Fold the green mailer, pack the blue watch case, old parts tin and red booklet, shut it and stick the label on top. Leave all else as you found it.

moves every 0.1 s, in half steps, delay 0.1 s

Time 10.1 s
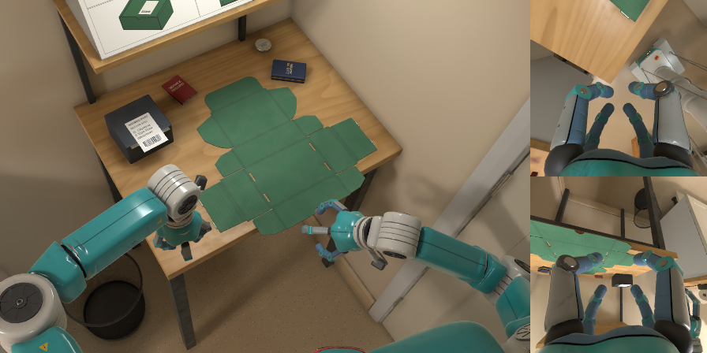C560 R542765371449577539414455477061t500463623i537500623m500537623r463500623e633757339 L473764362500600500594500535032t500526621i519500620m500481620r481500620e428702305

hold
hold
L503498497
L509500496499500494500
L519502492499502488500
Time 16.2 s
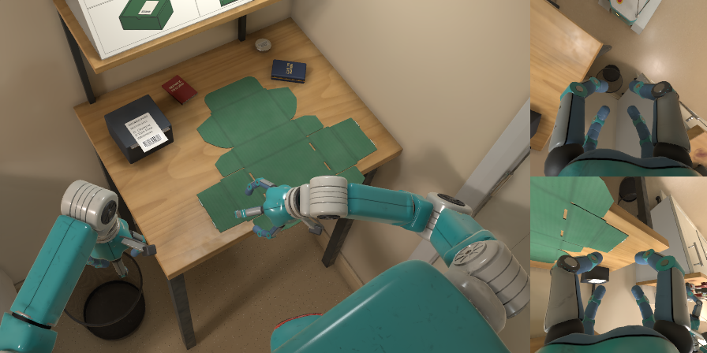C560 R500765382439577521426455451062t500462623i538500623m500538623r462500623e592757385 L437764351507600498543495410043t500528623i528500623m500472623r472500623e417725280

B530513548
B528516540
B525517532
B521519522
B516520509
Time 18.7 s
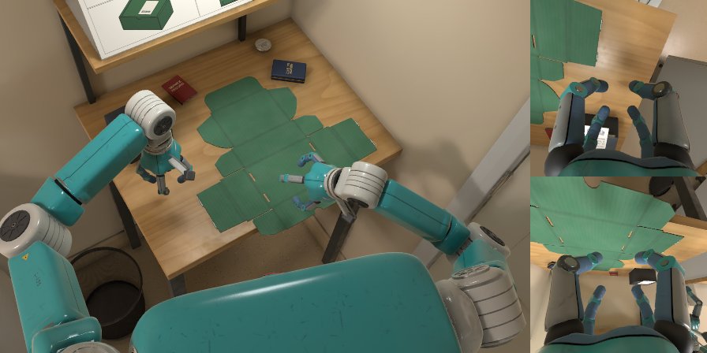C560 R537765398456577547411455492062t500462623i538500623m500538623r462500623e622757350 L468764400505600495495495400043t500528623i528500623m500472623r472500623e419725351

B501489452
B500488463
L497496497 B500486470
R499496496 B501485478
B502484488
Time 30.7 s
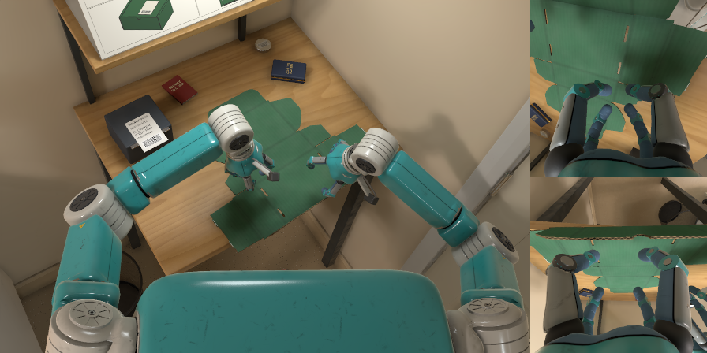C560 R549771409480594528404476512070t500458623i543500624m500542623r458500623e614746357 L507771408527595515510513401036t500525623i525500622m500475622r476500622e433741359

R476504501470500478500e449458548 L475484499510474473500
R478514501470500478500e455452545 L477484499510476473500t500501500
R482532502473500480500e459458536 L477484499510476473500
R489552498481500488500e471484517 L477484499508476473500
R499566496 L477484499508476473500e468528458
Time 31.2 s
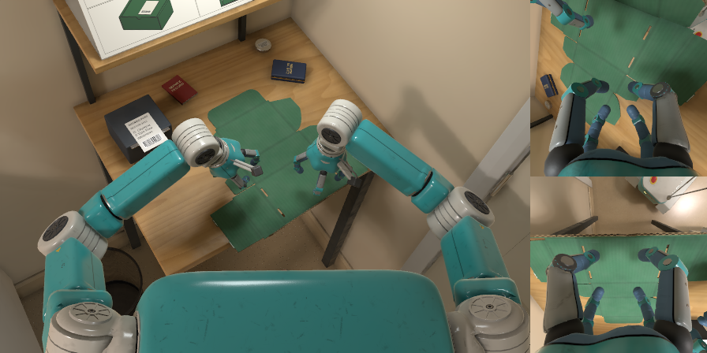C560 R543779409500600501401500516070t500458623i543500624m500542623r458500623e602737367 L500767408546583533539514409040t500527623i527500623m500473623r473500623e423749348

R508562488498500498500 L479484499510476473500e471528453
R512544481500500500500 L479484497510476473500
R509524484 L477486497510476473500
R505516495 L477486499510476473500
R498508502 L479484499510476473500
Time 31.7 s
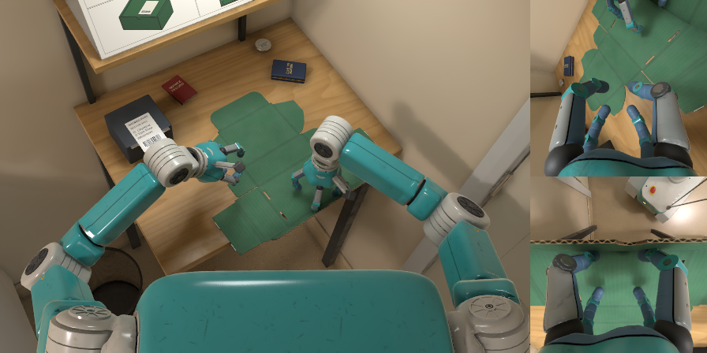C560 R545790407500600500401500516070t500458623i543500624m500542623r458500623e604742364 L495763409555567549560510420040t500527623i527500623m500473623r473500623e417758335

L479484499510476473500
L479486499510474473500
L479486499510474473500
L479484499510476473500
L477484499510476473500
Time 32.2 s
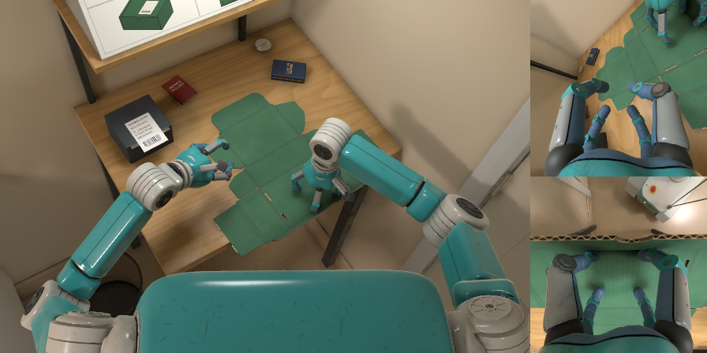C560 R545791407500600500401500516070t500458623i543500624m500542623r458500623e603742364 L490759410556548567577498437040t500527623i527500623m500473623r473500623e419767320

L483490498508482480500
L493494497
hold
L500498500
hold
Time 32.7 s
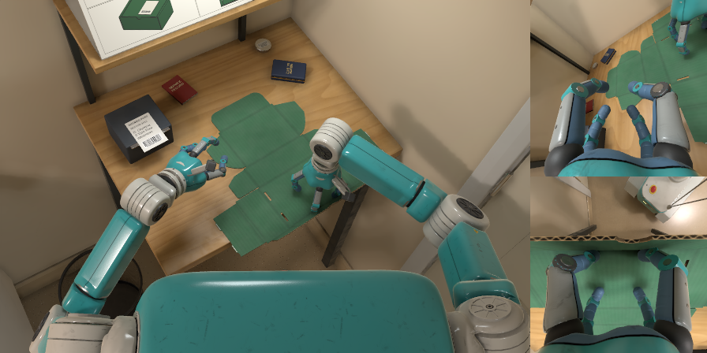C560 R545791407500600500401500516070t500458623i543500624m500542623r458500623e603742364 L487757410554538575583491444040t500527623i527500623m500473623r473500623e422770315

R500500498
R500504498
R500506498
R502506498
R502506498505500503500
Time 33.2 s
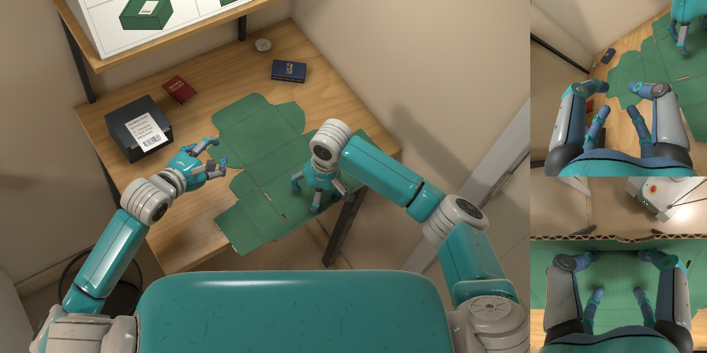C560 R545792407500600500401500516070t500458623i543500623m500542623r458500623e603742363 L487757410554538575583491444040t500527623i527500623m500473623r473500623e422770315

R503506495514500507500
R503506493519500512500i499500500r499500501
R505506493520500514500m500501501
R505506493519500512500
R503508495521500512500i499500500
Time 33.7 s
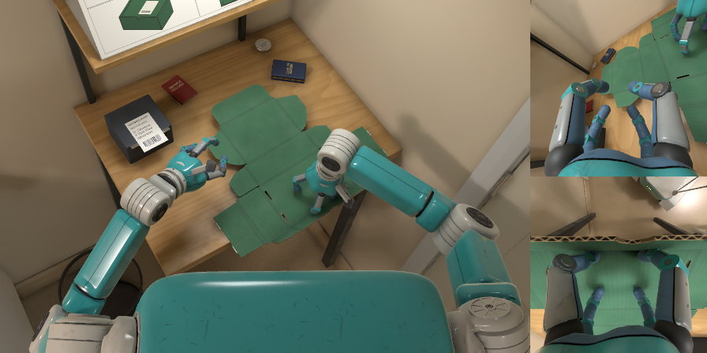C560 R545792407491599514402488515071t500458623i543500623m500542623r458500623e611746358 L487757410554538575583491444040t500527623i527500623m500473623r473500623e422770315

R503508495522500514500
R505508495520500514500r499500500
R503508495519500512500
R503508495519502512500m500500499
R503508495521500512500t500499501
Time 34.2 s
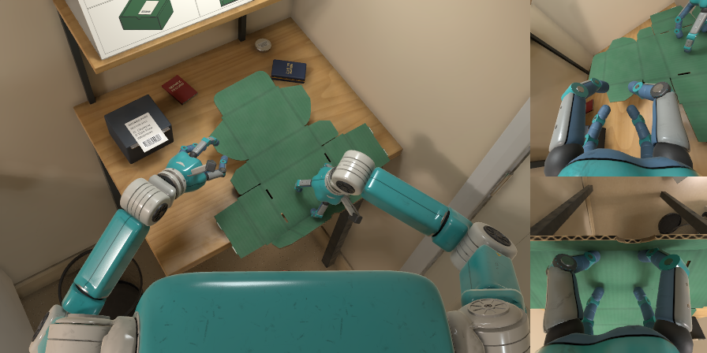C560 R546792406479592532404474511071t500459623i542500623m500542624r458500623e619750351 L487757410554538575583491444040t500527623i527500623m500473623r473500623e422770315

R503508495521500512500t500498501
R503508495520500514500i499500501
R503510497520500514500i499500501
R502508498515500511500
Rr499500501
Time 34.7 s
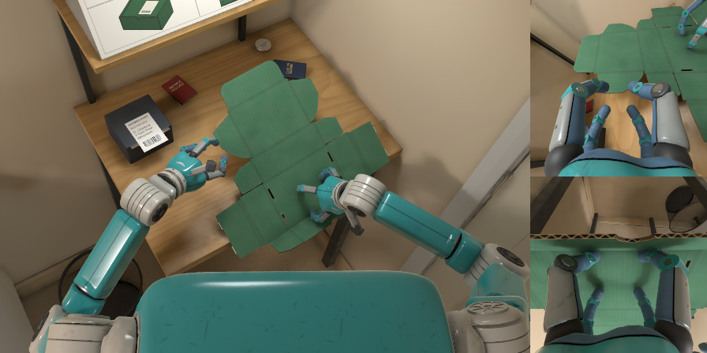C560 R546792405469582549408462505070t500459623i542500623m500542623r458500623e625755342 L487757409554538575583491444040t500527623i527500623m500473623r473500623e422770315

hold
Rt500497500
hold
hold
L505510511500498498500
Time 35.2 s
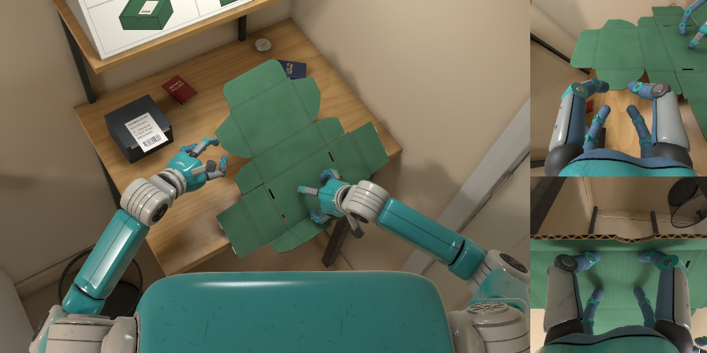C560 R546792405468581550408460505070t500459623i542500623m500542623r458500623e626755341 L487757410554538575583491444040t500527623i527500623m500473623r473500623e422770315

L509520523
L512522526
Rr499500500 L511522528
Rt500496500 L513520528
L514516527
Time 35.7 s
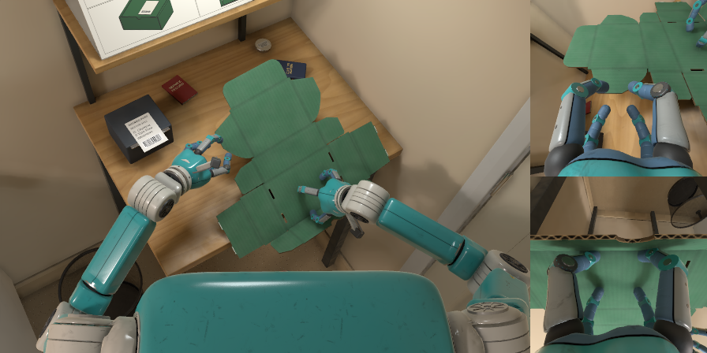C560 R546792405468581550408460505071t500459623i542500623m500542623r458500623e626755341 L490763416554538575583491445040t500527623i527500623m500473623r473500623e426770318

L520510526
L526502523
L518500514
hold
hold
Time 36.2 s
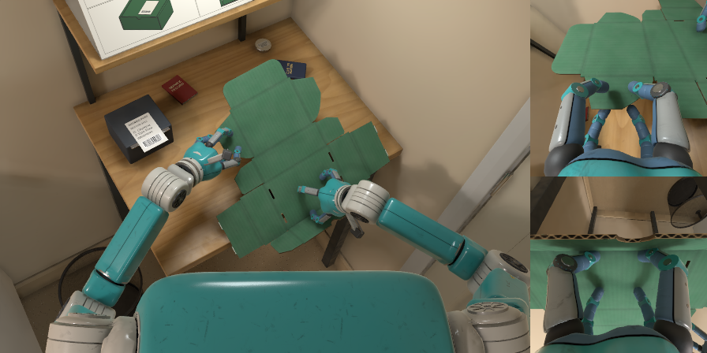C560 R546792405467581550408460505071t500458623i542500623m500542623r458500623e626755341 L495765421554538575583491445040t500527623i527500623m500473623r473500623e430770322

hold
Rt500495500
Rr499500501
L497500503
hold
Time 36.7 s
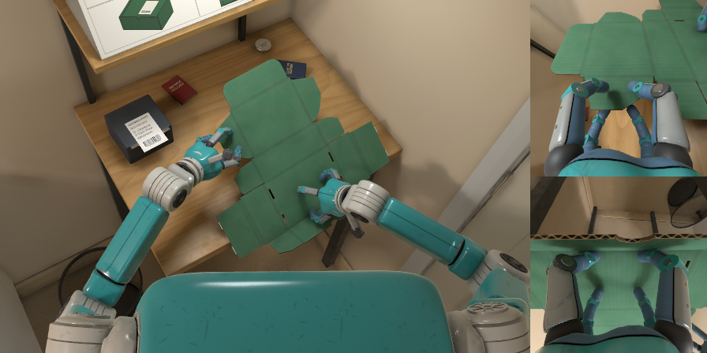C560 R546792405468581550408460505071t500458623i542500623m500542623r458500623e626755341 L494765421554538575583491445040t500527623i527500623m500473623r473500623e430770322

hold
L500498500
hold
Lt500496500i496500500m500505500r504500500
Lt500495500r505500500
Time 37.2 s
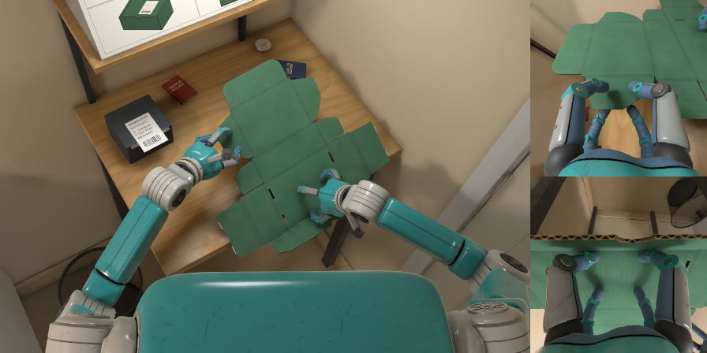C560 R546792405468581550408460505071t500458623i542500623m500542623r458500623e626755341 L494765421554538575583491445040t500527623i527500623m500474623r473500623e430770322

Lt500495500i495500500m500506500r505500500
Lt500495500i495500500m500506500r505500500
Lt500495500i495500500m500506500r505500500
Lt500495500i495500500m500506500r505500500
Rt500494500 Lt500495500i495500500m500506500r505500500
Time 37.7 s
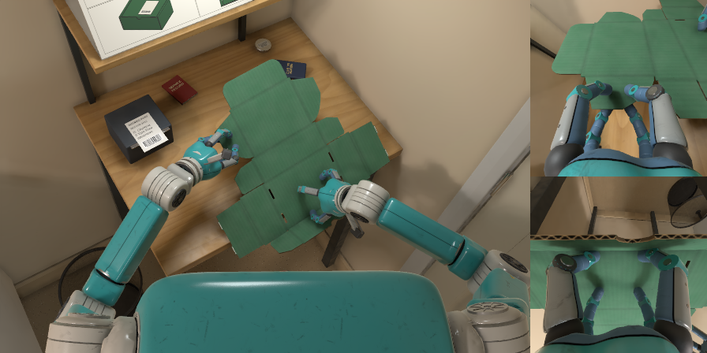C560 R546792405468581550408460505071t500458623i542500623m500542623r458500623e626755341 L494765421554538575583491445023t500518623i520500623m500482624r481500623e430770322

Rt500494500 Lt500495500i495500500m500506500r505500500
Rt500494501r499500500 Lt500495500i495500500m500506500r506500500
Lt500495500i495500500m500506500r506500500
Lt500495500i495500500m500507499r506500500
Lt500500499i495500500m500502499r506500500
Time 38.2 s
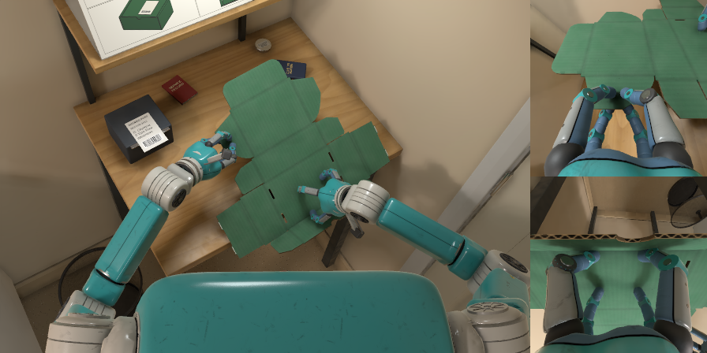C560 R546792405468581550408460505071t500458623i542500623m500542623r458500623e625755341 L494765421554538575583491445010t500512624i513500624m500488625r488500624e430770322

Lt500495497i493500497m500510495r507500496
Lt500486492i482500489m500521487r518500488
Lt500479487i472500479m500530477r527500479
Lt500478485i471500477m500532475r528500478
Li474500479r526500479
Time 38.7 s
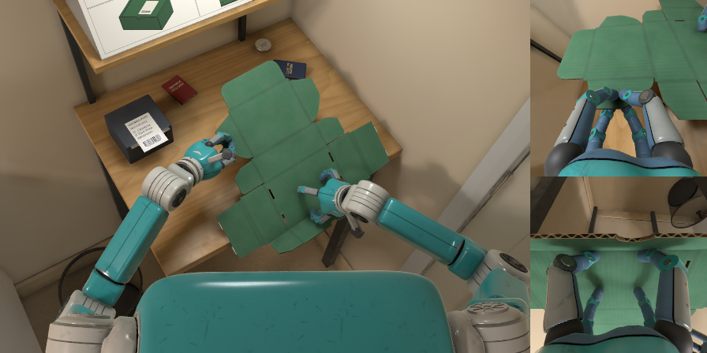C560 R546792405468581549408461505071t500458623i542500623m500542623r458500623e625755342 L494765421554538575583490445004t500509622i509500622m500492623r492500622e430770322

Lt500480486m500530476r525500480
hold
hold
R500506502495502497500 L499494496505506511500
R498506502488502494500i499500500 L503488493511514520500
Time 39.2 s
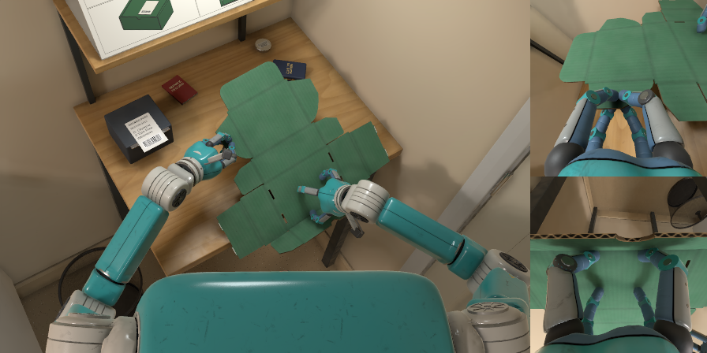C560 R546792405469582548408462505071t500458623i542500623m500542623r458500623e625754342 L495764421555538575582493443003t500509622i508500622m500492623r493500622e429769322

R499506504486502493500 L505484493511518522500
R499506504486500493500r499500501 L505484493511518522500e464478523
R498506502486500491500 L506486490513518522500e466478520
R498504502486500491500 L506486490513518520500e470478519
R500506502486500491500t500495500 L508486488513518520500
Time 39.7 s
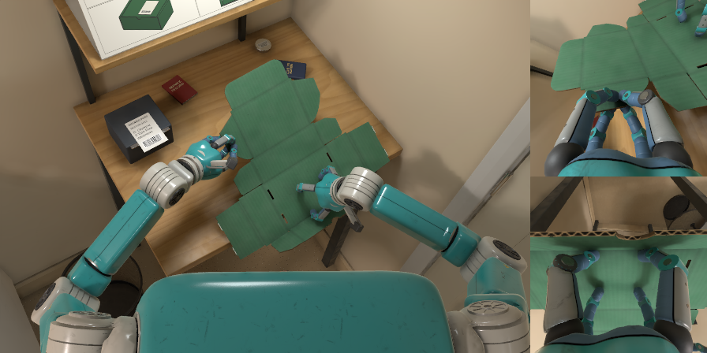C560 R546792406475589539405469509072t500457624i542500623m500542623r458500623e621752348 L496762418559540570572515432003t500509622i508500621m500492623r493500622e421764327

R500506502484500491500m500500501 L509488488513518520500
R498506502484500491500i501500500 L509490488510518518500t500480486i476500482m500529477r524500481
R498508502484500491500t500498500i499500500m500499501r500500501 L511490487510518516500
R498508502484500491500t500505500i492500499m500492500r507500500 L513492485512518516500
R500508502483500489500t500511499i486500498m500486498r514500498 L513494485512518516500
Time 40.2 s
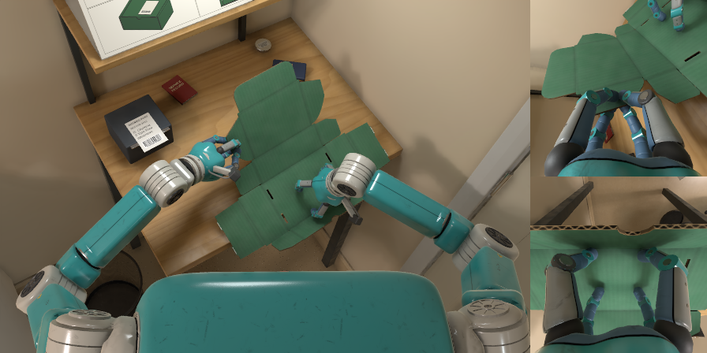C560 R546791406482594529403477512074t500455623i540500623m500542623r459500623e617749353 L499760415563542566557533425003t500509622i508500621m500493622r493500621e416760330

R500508500483500489500t500513498i484500497m500482497r517500497 L513494485509518514500
R500508500483500489500t500499500i507500501m500503501r497500501 L515494484509518514500
R498506500484500491500m500511502r489500502 L514498482509518514500
R498506500484500491500t500493501m500516503r484500503 L514502482509518512500
R498504502486500491500m500517502r483500502 L515500484511516512500
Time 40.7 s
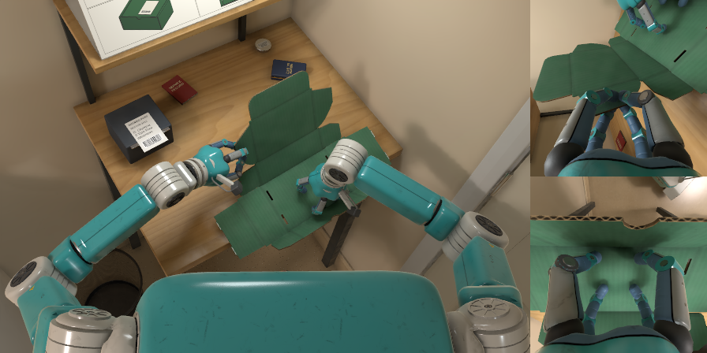C560 R546792406489598516402487514062t500459623i540500623m500534622r466500622e612746358 L502760411567543560540547422002t500508622i508500621m500493622r493500621e412756333

R498504502486500491500m500516502r483500502 L514500482510516510500
R498506502485500489500m500514501r484500502 L516502482510516510500
R497506503485500489500m500512501r486500501 L516502482510516510500
R497506503484500491500 L516502482510516510500
R498508502486500491500 L516502482510514510500
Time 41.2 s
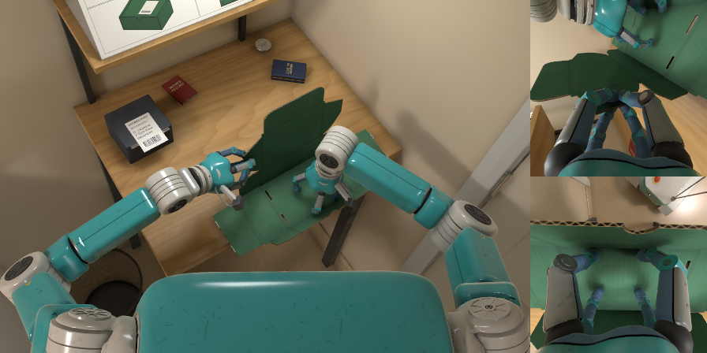C560 R545791406497600504401496515073t500458623i542500623m500544623r456500623e606743362 L506761406571542556525559423002t500508622i508500621m500493622r493500622e410753334

R500508500490500494500 L519500477512512509500
Rr494500501 L520498473513512511500
Rm500507501r496500501 L522496472513510511500
Rr498500501 L523498474510508510500
Rm500506501r500500501 L523500474508508506500
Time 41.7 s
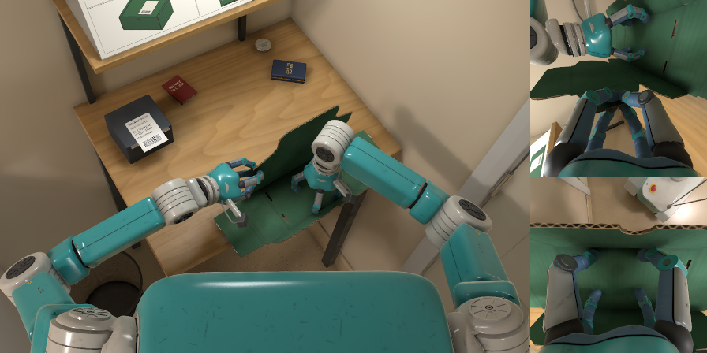C560 R545791406499600501401499515073t500458623i542500623m500544623r451500624e605742363 L510762400572542555512571430002t500508622i508500621m500493622r493500622e411755333

Rr501500500 L521500477507508505500
Rm500505501r503500500 L520502479507508505500
R500508500r504500500 L518502481507506505500
Rr505500499 L513502487503504503500
Rr505500499
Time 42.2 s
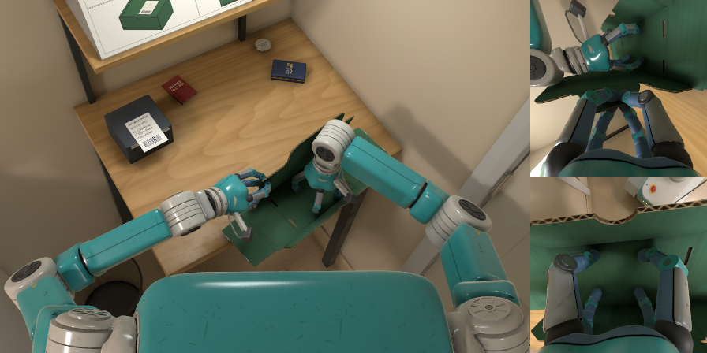C560 R545792407499600500401499515074t500458623i542500623m500545624r454500624e604742363 L514764395572542555505576435002t500508622i508500621m500493622r493500621e412757332

R498506498500502498500m500503500r505500499
Rm500502500r502500500
R500504498m500502500
R500498498t500504500i496500500m500498500r504500500
R503466495m500496500
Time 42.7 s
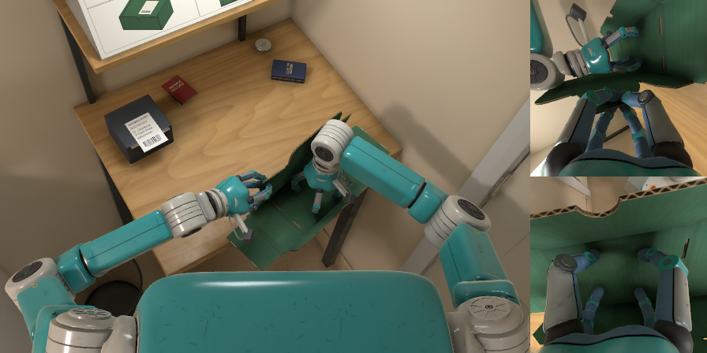C560 R545792407499600500401499516073t500459623i542500623m500545623r458500623e604742363 L514764394573542554505576435002t500508622i508500621m500493622r493500621e412757332

R506432490i496500500m500495500r504500500
R517422478507502505500m500495500 L502500498500500502500t500480485i476501482r524501482
R531438466515502511500t500503499i496500499r504500499 L501502496502500500500
R545466455522504516500t500501500i499500500r501500500 L503502493504502499500
R552488447527504519500 L503504493504502501500
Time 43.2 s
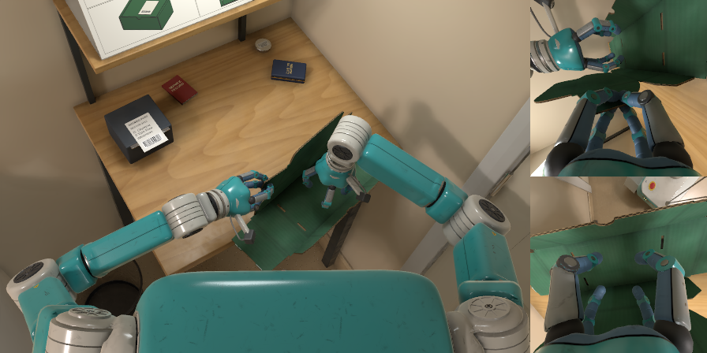C560 R552777400493599510402491517062t500463623i537500623m500539623r463500623e617741360 L515764394574540555505577436002t500508622i508500621m500493622r493500621e412757331

R553498445529504520500t500499500i501500500 L504506491507504505500
R552500447532504522500m500499500 L509510486512506509500
R545508453532504522500 L514514478518510514500i476501482r524501482
R537516457529502520500 L517520474521512520500i476501482r524501482
R532524462529500520500 L517526474523512521500i476501482r524501482
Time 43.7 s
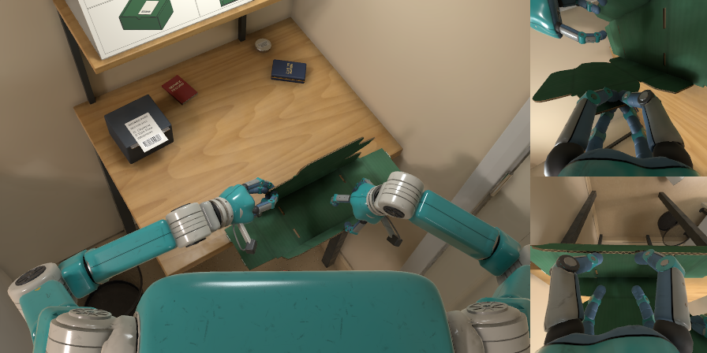C560 R564779388475589538407467515062t500463623i537500623m500538623r462500623e640747335 L518765390575538555494586449002t500508622i508500621m500493622r493500621e413758330

R531528466531500520500 L517532476524512523500i476501482r524501482
R532530468531500520500 L517540478524514523500i476501482r524501482
R528528471529500518500 L518546480521512522500i476501482r524501482
R516518482519500512500i502500501 L513544487514508517500i476501482r524501482
L508536490507504511500i476501482r524501481
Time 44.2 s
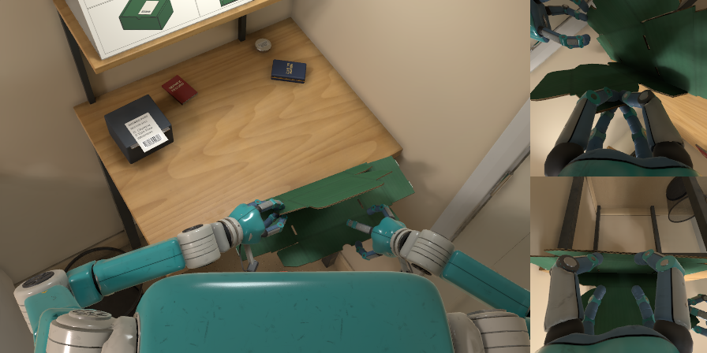C560 R571785380462571559413450504061t500463623i537500623m500538623r462500623e651749308 L523772383575537555476593471002t500508622i508500621m500493622r493500622e415761328

Ri501500500 L505534493502502508500i476501482r525501481
Rt500498501 L503534495500502508500i475501481m500528478r525501481
Ri499500500 L502530500i474501481r525502482
Lt500480486i473500479m500528477r526500479
hold
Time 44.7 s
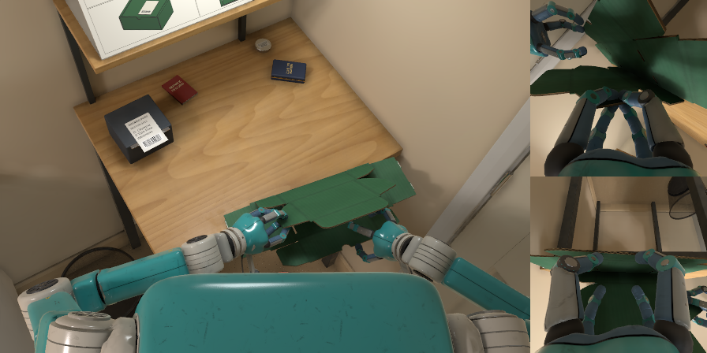C560 R571785380462571559414450504062t500463623i538500623m500538623r462500623e651749308 L524775381575536555473593477002t500509622i510500622m500493622r492500621e416763326

Rt500498500
hold
Rt500497500
R503502503
R503504505
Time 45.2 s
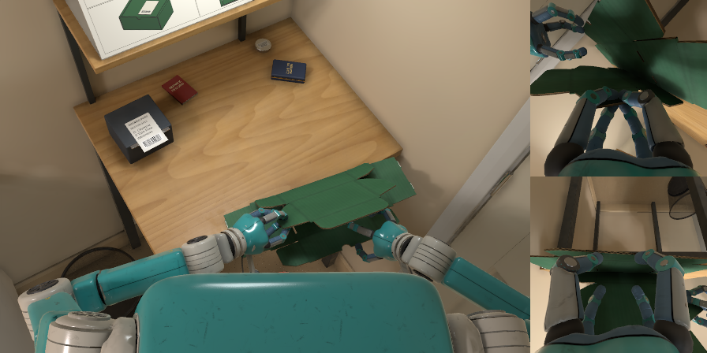C560 R571785380462571559414450504063t500462623i538500623m500538623r462500623e651749308 L525775381575536555472593477002t500509622i510500622m500493622r492500621e416763326

R501502506
hold
hold
hold
hold
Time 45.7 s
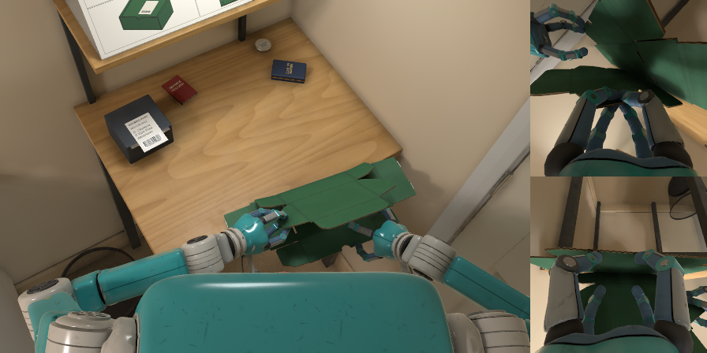C560 R571785380462571559414450504063t500461623i538500623m500538623r462500623e651749308 L525776381575536555472593477002t500509622i510500622m500493622r492500621e416763326

hold
Rt500499501
hold
hold
hold
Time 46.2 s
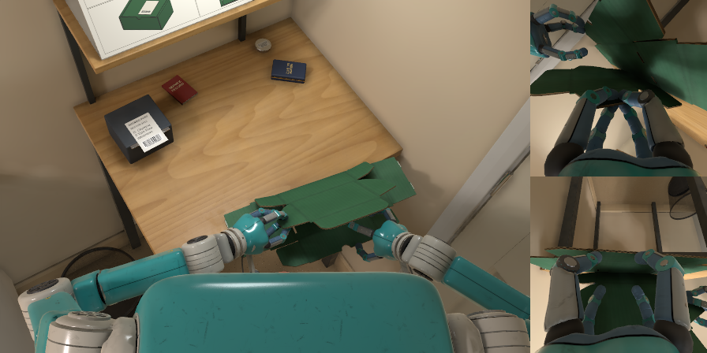C560 R571785380462571559414450504063t500461624i538500623m500538623r462500623e651749308 L525776381575536555472593477002t500509622i510500622m500493622r492500621e416763326

hold
Rt500500499
L496514509
L491500516488496501500e494486518
L485482524483492498500e489480525
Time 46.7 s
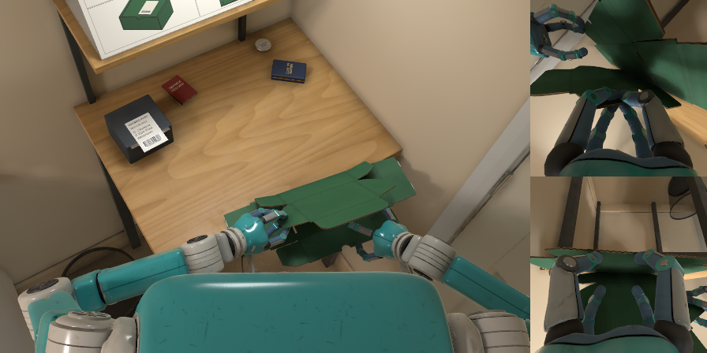C560 R571785381462571559414450504063t500462623i538500623m500538623r462500623e651749308 L524775381575537555473593475002t500509622i509500622m500493622r492500621e416762327

Rt500500501 L480472531480488492500e491482523
L480468531479484488500
L482470531479480488500
L486474530480476486500
L490478529482472486500
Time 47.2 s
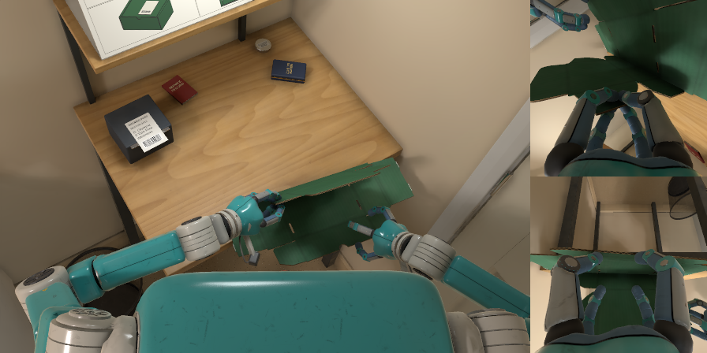C560 R571785381462571559414450504062t500462624i538500623m500538623r462500623e651749308 L520767389571538560488589457001t500508622i509500621m500493622r493500621e416761329

Rt500499500 L496482526485468487500t500482487i475500481r526500479
L498484525485468489500
L499486523488468491500
L499492515492478494500
L499496506
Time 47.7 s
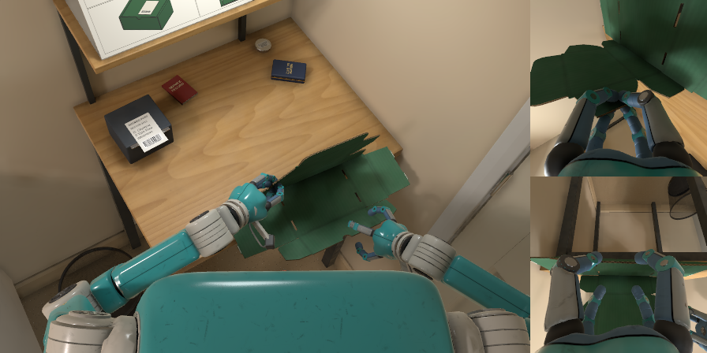C560 R571786381462571559414450504063t500462624i538500623m500538623r462500623e651749308 L520763395558539571510584446001t500508622i508500621m500493622r493500621e428768325

Rt500501500
hold
hold
hold
hold
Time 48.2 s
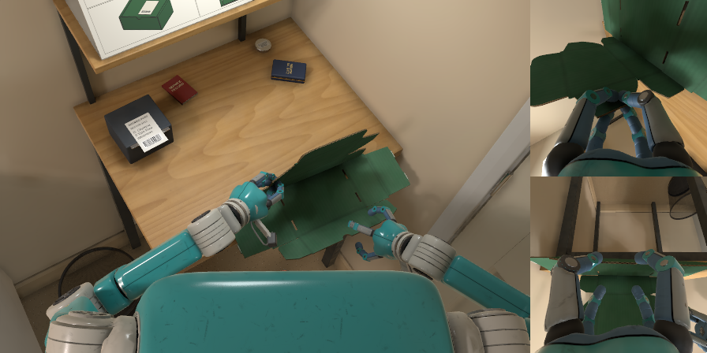C560 R571785381462571559414450504062t500462624i538500623m500538623r462500623e651749308 L519763396558539572510584446001t500508622i508500621m500493622r493500621e428768325

L502498498
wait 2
L500498500i475499482m500529476r526499479
hold
L495498505500498500500
L489498515500496500500i475499482r526499479
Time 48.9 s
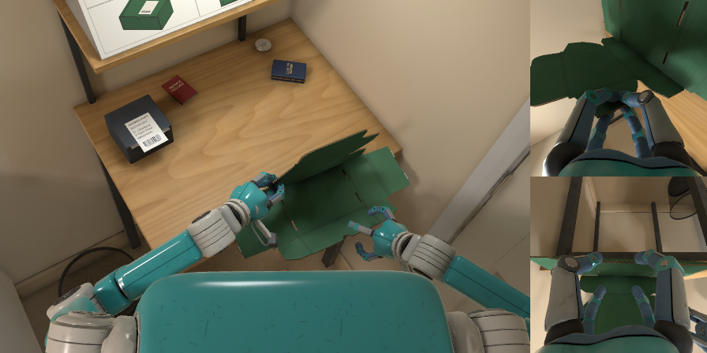C560 R571786381462571559414450504062t500462624i538500623m500538623r462500623e651749308 L519763396558539572511583446001t500508622i508500621m500493622r493500621e428768325

L483498522500492502500i475499482r526499479
L479498525500492502500i476499482r526499479
L481498523500492502500i476499482r526499479
L481498523500492502500i476498482r526499479
L481498525500492500500i476498482r526499479e495494507
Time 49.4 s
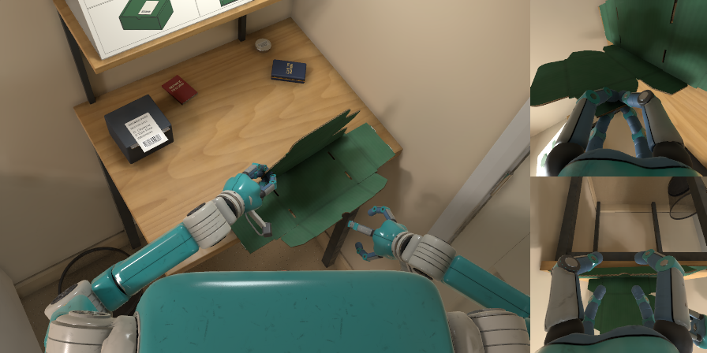C560 R571786381462571559414450504062t500462624i538500623m500538623r462500623e651749308 L514763402553539575514584447001t500508622i508500621m500493622r493500621e428768326

L481498525500492500500i476498482r526498479e494492510
L484498520i476498482m499529475r526498479e497496507
Li476498482r526498479e500500502
Li476498482r526498479
Li476498482r526498479
